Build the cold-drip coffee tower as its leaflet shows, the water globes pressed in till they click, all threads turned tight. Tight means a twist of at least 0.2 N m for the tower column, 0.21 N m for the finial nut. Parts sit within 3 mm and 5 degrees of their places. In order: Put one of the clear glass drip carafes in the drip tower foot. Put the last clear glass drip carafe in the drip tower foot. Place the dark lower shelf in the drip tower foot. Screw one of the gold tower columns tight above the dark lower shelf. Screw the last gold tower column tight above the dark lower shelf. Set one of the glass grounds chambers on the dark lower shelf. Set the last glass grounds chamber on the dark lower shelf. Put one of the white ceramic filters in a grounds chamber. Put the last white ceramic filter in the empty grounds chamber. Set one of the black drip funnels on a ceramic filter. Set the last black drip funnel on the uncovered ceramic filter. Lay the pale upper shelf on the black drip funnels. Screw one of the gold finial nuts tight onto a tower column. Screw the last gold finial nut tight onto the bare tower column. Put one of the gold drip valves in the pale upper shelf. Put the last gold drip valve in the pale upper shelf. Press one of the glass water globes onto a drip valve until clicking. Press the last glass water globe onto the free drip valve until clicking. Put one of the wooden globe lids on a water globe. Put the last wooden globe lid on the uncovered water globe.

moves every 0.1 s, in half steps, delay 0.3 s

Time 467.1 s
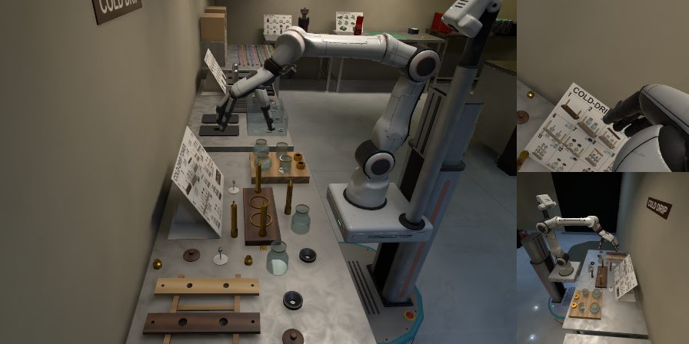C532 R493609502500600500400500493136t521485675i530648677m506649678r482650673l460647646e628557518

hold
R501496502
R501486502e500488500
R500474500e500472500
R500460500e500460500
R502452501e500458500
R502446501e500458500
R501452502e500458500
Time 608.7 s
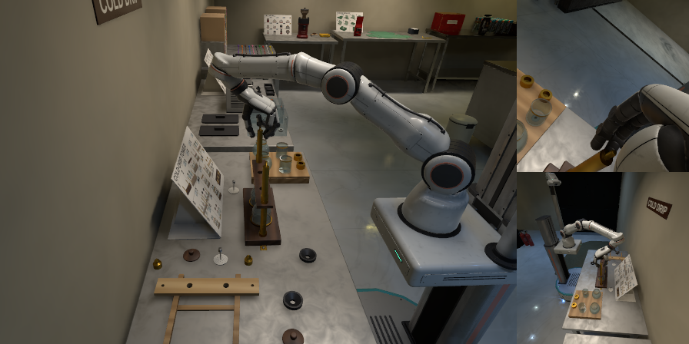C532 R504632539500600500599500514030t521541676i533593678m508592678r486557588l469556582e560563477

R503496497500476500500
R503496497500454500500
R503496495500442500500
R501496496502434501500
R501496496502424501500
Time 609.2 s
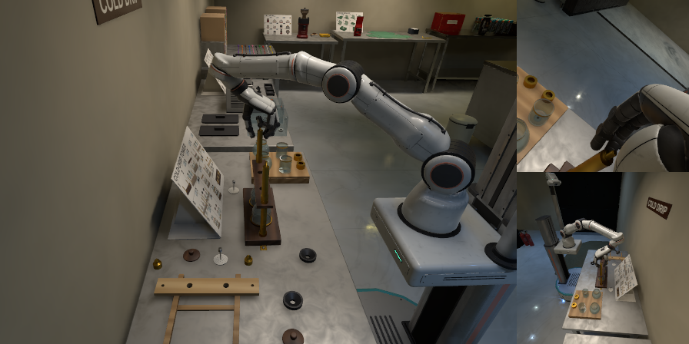C532 R504632539500600500598500521030t521541677i533592678m508592678r486557593l470556585e561560476

R503494495502418501500m501500500
R505496495502412501500
R505496495501410502500
R505496495501410502500
R505496496502410501500
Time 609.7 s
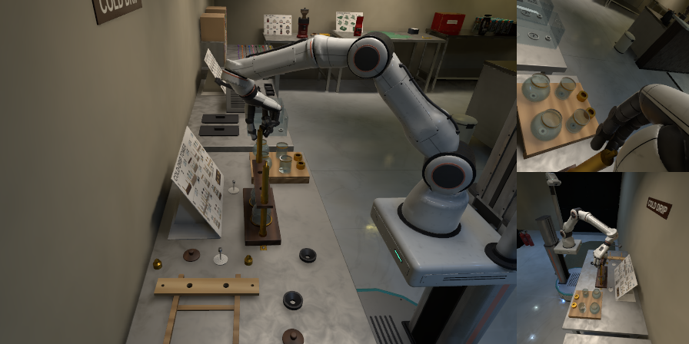C532 R504633539501600499565500576030t521541677i533592678m509592678r486557593l470556585e574539465

R505496496502418501500
R506494498501424504500
R506496498499432504500
R506496498499444502500
R504496501501458502500
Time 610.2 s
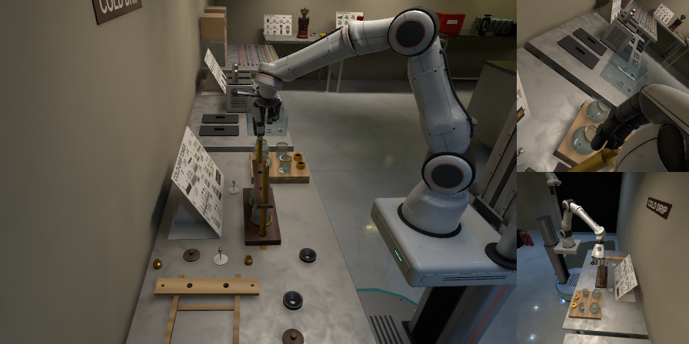C532 R504633538502600500488500599030t521541677i533592678m509592678r486557593l470556585e593525458

R502496501501466504500
R504498501499468502500
R504498501499466502500
R502496501501466502500
R502496501501468502500
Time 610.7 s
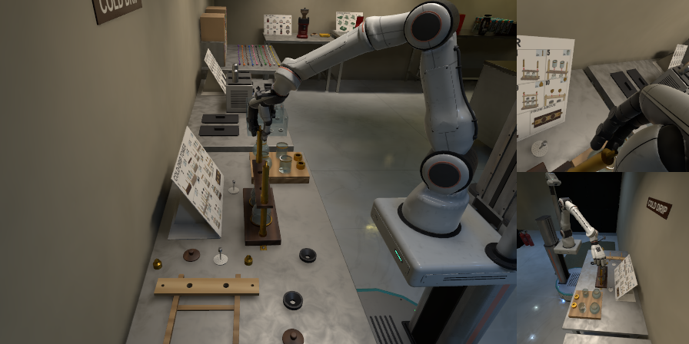C532 R505633538501600500442500582030t521541677i533592678m509592678r486557593l470556585e601522457

R502496501499468502500
R502498501499466502500
R502498501498466501500
R502498499498466501500
R502498499499466502500
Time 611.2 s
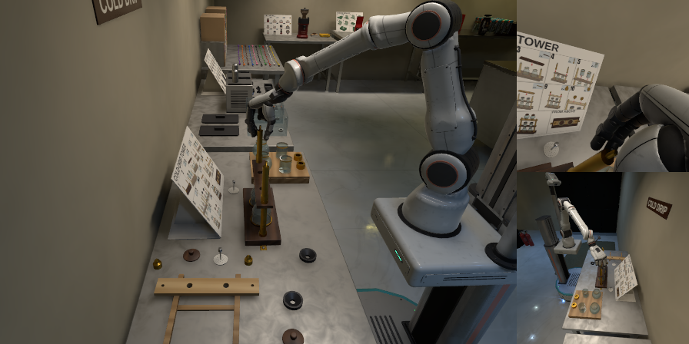C532 R505633538501600500420500560030t521541677i533592678m509592678r486557593l470556585e603522460

R502498499499458502500
R502498501498450501500
R501498502498444501500
R502498501499438502500
R502498501498426501500
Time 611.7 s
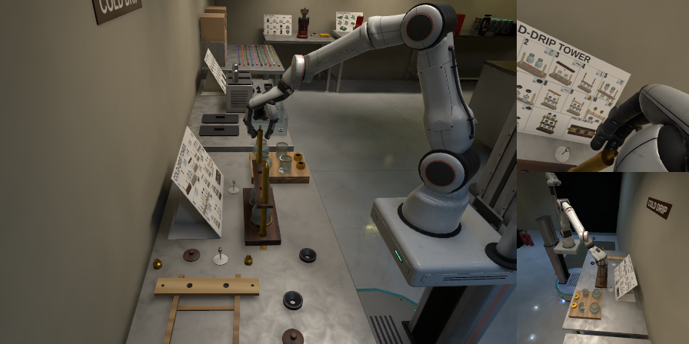C532 R505632538501600500405500530030t521541677i533592678m509592678r486557593l470556585e602524465

R503498503498416501500
R501500502498414499500
R501500502498414499500t500502500i500498500m500499500
R501500502496416499500
R502500501495420497500
